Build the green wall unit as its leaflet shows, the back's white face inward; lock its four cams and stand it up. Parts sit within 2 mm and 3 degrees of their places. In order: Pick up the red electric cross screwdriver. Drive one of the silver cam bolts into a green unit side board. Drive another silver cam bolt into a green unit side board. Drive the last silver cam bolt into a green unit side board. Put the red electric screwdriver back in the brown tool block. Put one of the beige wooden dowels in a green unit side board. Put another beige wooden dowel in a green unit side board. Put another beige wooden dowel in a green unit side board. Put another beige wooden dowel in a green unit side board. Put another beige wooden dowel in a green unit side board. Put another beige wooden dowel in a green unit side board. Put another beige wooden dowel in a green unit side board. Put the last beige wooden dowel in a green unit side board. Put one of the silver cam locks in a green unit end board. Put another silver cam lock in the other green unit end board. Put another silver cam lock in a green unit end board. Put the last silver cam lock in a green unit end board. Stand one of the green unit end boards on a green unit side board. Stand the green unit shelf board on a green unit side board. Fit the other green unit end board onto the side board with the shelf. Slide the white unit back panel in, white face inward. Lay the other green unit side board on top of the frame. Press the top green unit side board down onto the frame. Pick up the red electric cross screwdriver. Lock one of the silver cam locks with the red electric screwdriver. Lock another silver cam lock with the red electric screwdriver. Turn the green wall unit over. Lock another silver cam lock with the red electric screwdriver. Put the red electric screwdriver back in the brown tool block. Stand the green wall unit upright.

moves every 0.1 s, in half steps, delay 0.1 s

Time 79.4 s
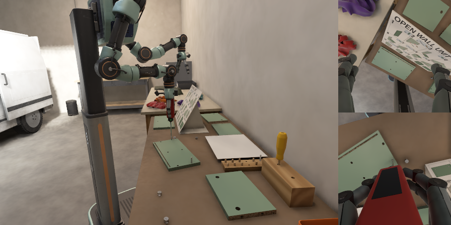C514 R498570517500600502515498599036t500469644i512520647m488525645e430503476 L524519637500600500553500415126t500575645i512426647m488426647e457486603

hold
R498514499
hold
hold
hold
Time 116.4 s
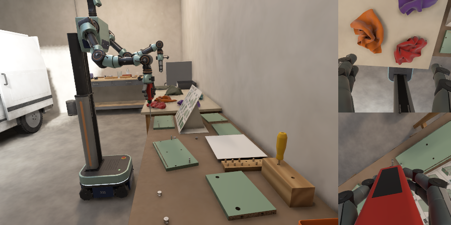C514 R465554572501600503548497588036t500469644i512520647m488524645e387490588 L480519729500600500504500400126t500575645i512426647m488426647e405487732

hold
hold
hold
hold
hold
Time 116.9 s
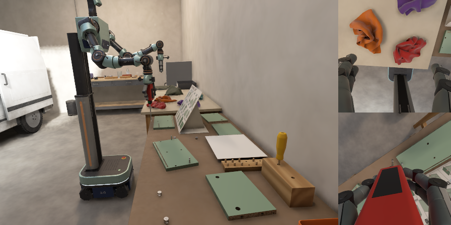C514 R465554571501600503548497588036t500469644i512520647m488524645e387490587 L481519728500600500504500400126t500575645i512426647m488426647e405487732

hold
hold
R502496530500494500500
R504496564500488500500
R505498594500482502500
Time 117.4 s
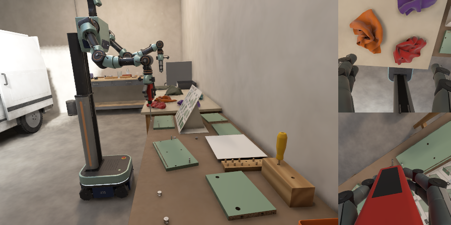C514 R466554572501600503547497588036t500469644i512520647m488524645e387491588 L481519728500600500504500400126t500575645i512426647m488426647e405487732

R509498606498480502500
R511498611500480500500
R511500609500480500500
R509500610500478500500
R507498608500478500500i500468485m500484495
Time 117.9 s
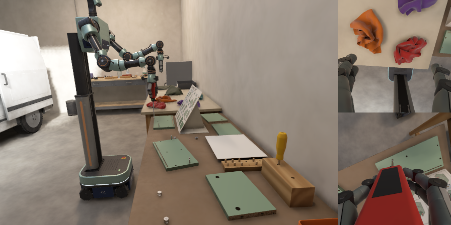C514 R469555599499600503531497595036t500469644i512520647m488524645e390498604 L481519728500600500504500400126t500575645i512426647m488426647e405487732

R507498608500480500500
R507498610500480500500
R507498610500480498500
R507498610500480498500
R506498602500480498500
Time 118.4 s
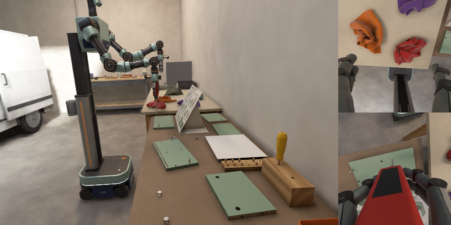C514 R472556628499600503512498599036t500469644i512520647m488524645e393502626 L481519728500600500504500400126t500575645i512426647m488426647e405487732

R505500592502482498500
R501512560502488498500
R499522528
R497518508
R498504500500500500500
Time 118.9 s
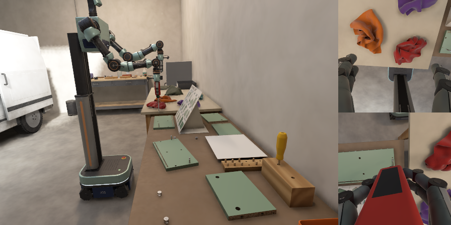C514 R474560648500600503499497600036t500469644i512520647m488524645e394501640 L481519729500600500504500400126t500575645i512426647m488426647e405487732

hold
hold
hold
R498506500
R498518498
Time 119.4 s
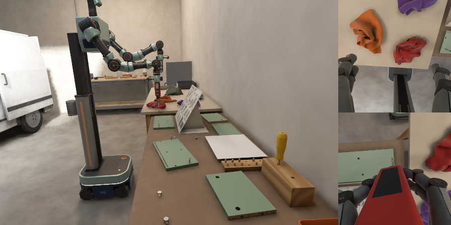C514 R474561648499600503499497600036t500469644i512520647m488524645e394501640 L481519728500600500504500400126t500575645i512426647m488426647e405487732

R500522496
R500516498
R500508500
hold
hold
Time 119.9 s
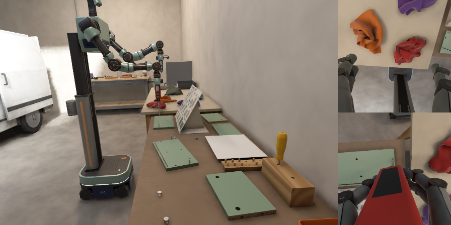C514 R475566647499600503499497600036t500469644i512520647m488524645e395500639 L481519728500600500504500400126t500575645i512426647m488426647e405487732

R496494500
hold
hold
R498500500
R498502500
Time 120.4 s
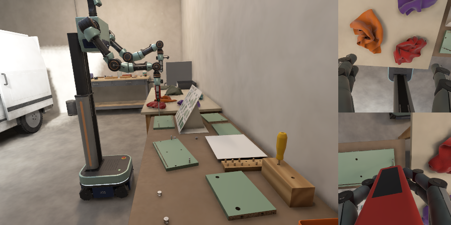C514 R474566647499600503499497600036t500469644i512520647m488524645e395500639 L481519728500600500504500400126t500575645i512426647m488426647e405487732

R498504500
R498502500
R498500500
hold
R496498500
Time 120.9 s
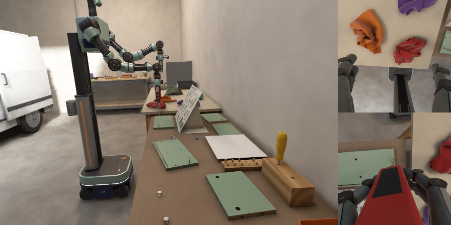C514 R475568647499600503499497600036t500469644i512520647m488524645e396500639 L481519728500600500504500400126t500575645i512426647m488426647e405487732

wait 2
R496500502
R496504502
R496506500
R496506500
hold
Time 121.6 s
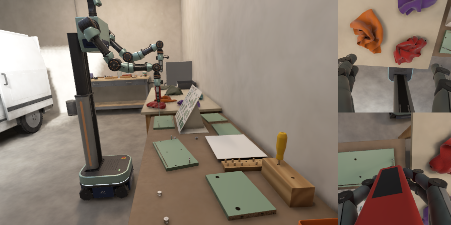C514 R475568647500600503499497600036t500469644i512520647m488524645e396500639 L480519728500600500504500400126t500575645i512426647m488426647e405487732

R496508500
hold
hold
hold
hold
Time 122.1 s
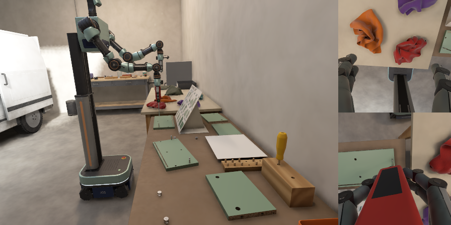C514 R475568647500600503498497600036t500469644i512520647m488525645e396500639 L480519728500600500504500400126t500575645i512426647m488426647e405487732

hold
hold
hold
hold
hold
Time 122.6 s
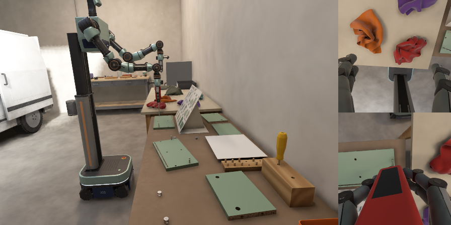C514 R475568647499600502498498600036t500469644i512520647m488525645e396500639 L480519728500600500504500400126t500575645i512426647m488426647e405487732

hold
R496510498
R496514498
R496516500
R496516500
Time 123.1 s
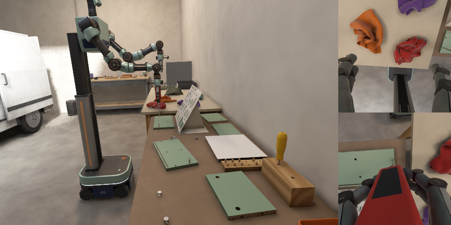C514 R475568647500600502498498600036t500469644i512520647m488525645e396500639 L480519728500600500504500400126t500575645i512426647m488426647e405487732

R496518500
R496518498
Ri500469487
hold
hold
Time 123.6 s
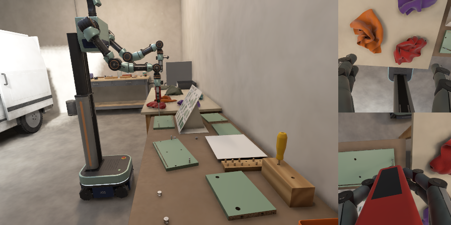C514 R475569647499600502498498600036t500469644i512520647m488525645e397499639 L480519728500600500504500400126t500575645i512426647m488426647e405487732

R494518499
hold
hold
hold
R496516498
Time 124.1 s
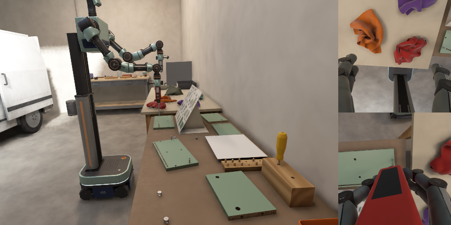C514 R475569647500600502498498600036t500469644i512520647m488525645e397500639 L480519729500600500504500400126t500575645i512426647m488426647e405487732

R496518498
hold
hold
hold
hold
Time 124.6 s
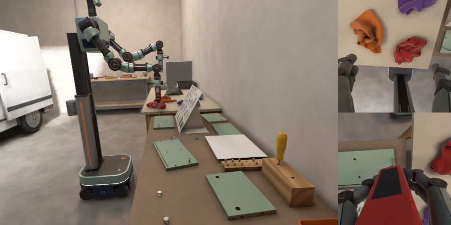C514 R475569647499600502498498600036t500469644i512520647m488525645e397499639 L480519729500600500504500400126t500575645i512426647m488426647e405487732

hold
hold
hold
hold
R494516501
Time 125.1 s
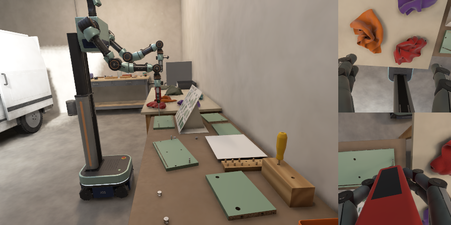C514 R475570647499600502497498600036t500469644i512520647m488525645e397499639 L480519728500600500504500400126t500575645i512426647m488426647e405487732

hold
hold
hold
hold
hold
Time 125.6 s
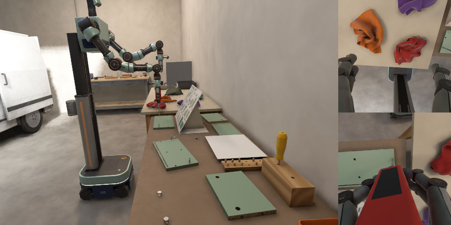C514 R475570647499600502497498600036t500469644i512520647m488525645e397499639 L480519728500600500504500400126t500575645i512426647m488426647e405487732

hold
hold
hold
R496516498
hold
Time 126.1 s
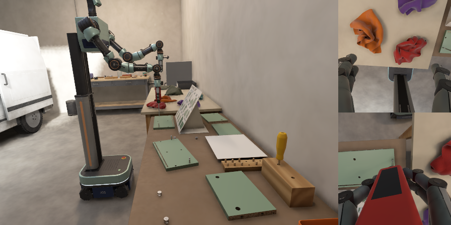C514 R475570647499600502497498600036t500469644i512520647m488525645e397499639 L480519728500600500504500400126t500575645i512426647m488426647e405487732

hold
hold
R494516499
hold
hold
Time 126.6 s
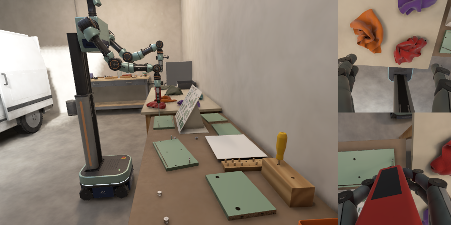C514 R475570647499600502497498600036t500469644i512520647m488525645e397499639 L480519728500600500504500400126t500575645i512426647m488426647e405487732

R494512499500502500500
R494508499500500500500
R496506498502494500500
R496504498502488500500
R494494499
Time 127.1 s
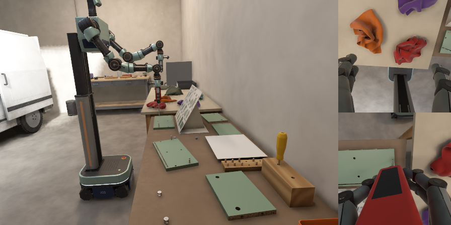C514 R475570647499600502493498600036t500469644i512520647m488525645e396500639 L481519728500600500504500400126t500575645i512426647m488426647e405487732

R496480500500498500500
R498458500
R500438496500502498500
R496432484503512492500
R494434470505522487500
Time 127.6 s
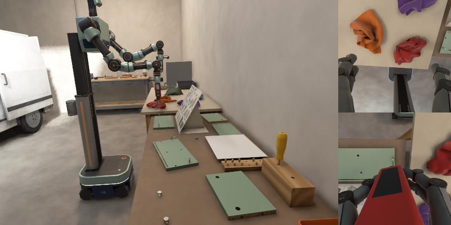C514 R475561647500600503492497600036t500469644i512520648m488525645e395501639 L481519728500600500504500400126t500575645i512426647m488426647e405487732

R493438461506528485500
R497436456506532483500
R497436456506532481500
R495438458506532481500
R493438459506532481500
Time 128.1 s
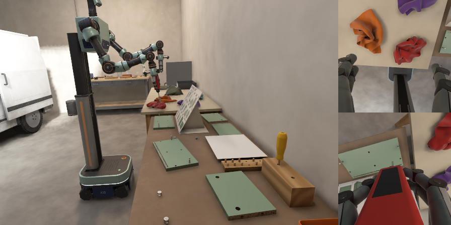C514 R474544636517598506519491598036t500469644i512520648m488525645e387505631 L481519728500600500504500400126t500575645i512426647m488426647e405487732

R493436459506532483500
R493436459506532481500
R493440461506530481500
R494450466504524485500
R495462476503518490500
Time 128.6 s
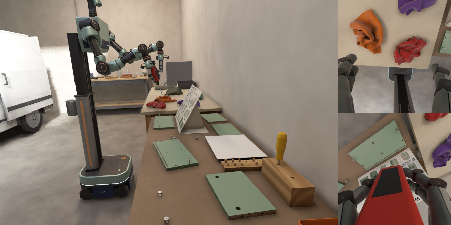C514 R473528625535593503543481588036t500469644i512520648m488525645e380506618 L481519728500600500504500400126t500575645i512426647m488426647e405487732

R497480490
R498490498
R498496502500500500500
hold
hold
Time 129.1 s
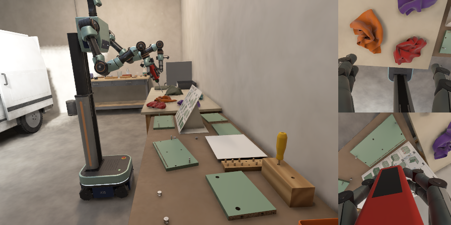C514 R473525622538592502548478585036t500469644i512520648m488525645e379506613 L481519728500600500504500400126t500575645i512426647m488426647e405487732

B501498500
B502494501
B503488502
B504483503
B506479503
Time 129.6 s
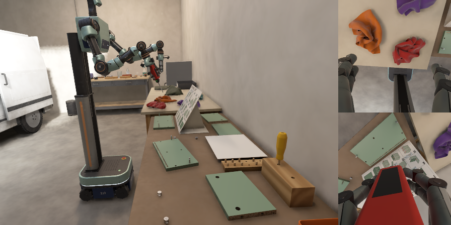C514 R474525620538592502547478585036t500469644i512520648m488525645e380506611 L481519726500600500505500400126t500575645i512426647m488426647e406487730

B508474504
B509470505
B510465506
B511461506
B512457506
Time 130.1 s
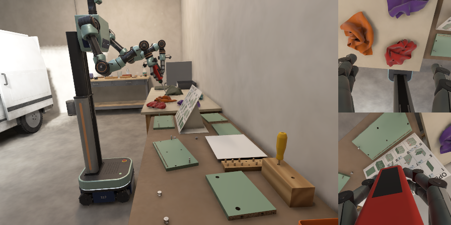C514 R481525607538592503546478586036t500469644i512520648m488525645e386506598 L486519713500600500507500400126t500575645i512426647m488426647e410487717

B513453507
B514451508
B516446508
B516444509
B517440509
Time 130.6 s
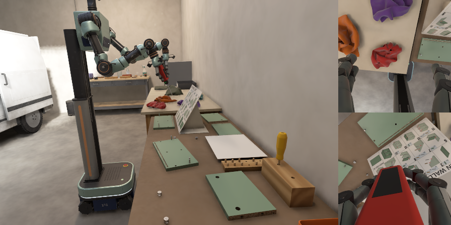C514 R492525585538592504543478587036t500469644i512520648m488525645e397506574 L494519691500600500509500400126t500575645i512426647m488426647e418487694

B518437510
B519436510
B520433511
R498496498 B520432511
B521429511
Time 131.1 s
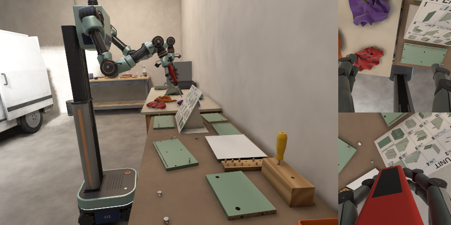C514 R508525557538592505540478589036t500469644i512520648m488525645e413506544 L506519663500600500513500401126t500575645i512426647m488426647e429487664

B521428511
B521428511
B521427511
B521427511
B521428511
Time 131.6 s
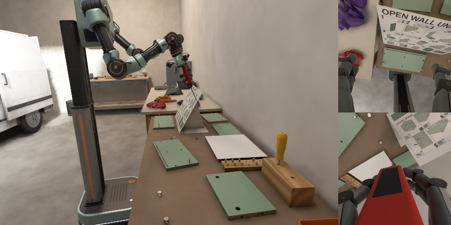C514 R527525526538592507536478591036t500469644i512520648m488525645e432506509 L520519632500600500517500401126t500575645i512426647m488426647e443487630

Ri500468486 B522426512
B521428512
B521428511
B520431510
B521430511
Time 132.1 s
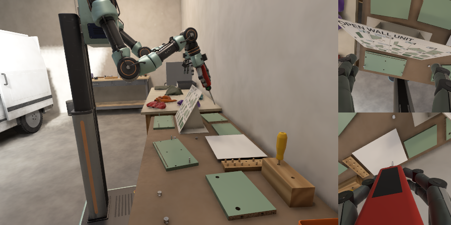C514 R547526496537592509532478592036t500469644i512520648m488525645e453506475 L536519602500600500521500402126t500575645i512426647m488426647e459487597

B520433511
B519437510
B518437509
B517441509
B516444509
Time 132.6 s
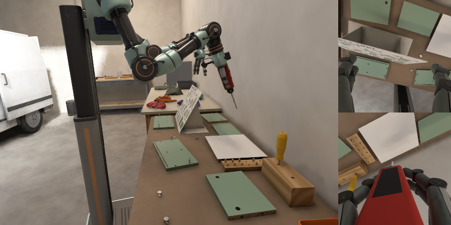C514 R566526470537592510529478593036t500469644i512520648m488525645e474506445 L551519575500600500525500403126t500575645i512426647m488426647e475487567

B515447509
B514451508
B513454507
B512458506
B511462506
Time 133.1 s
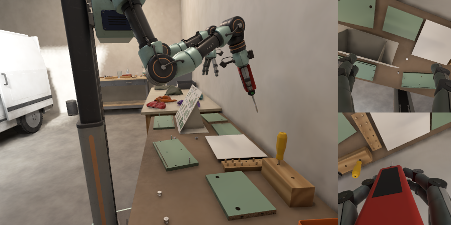C514 R581526451537592511526478594036t500469644i512520648m488525645e490506422 L563519556500600500528500404126t500575645i512426647m488426647e488487544

B510466505
B508471504
B507476504
B506480504
B504485502
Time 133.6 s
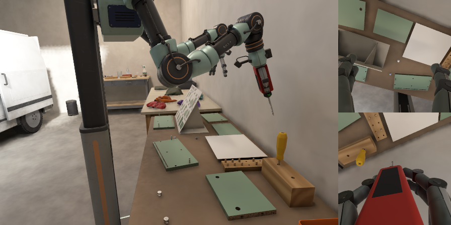C514 R591525439536592512524478594036t500469644i512520648m488525645e501506408 L571519543500600500530500404126t500575645i512426647m488426647e496487529

B503489501
B502494501
hold
hold
hold
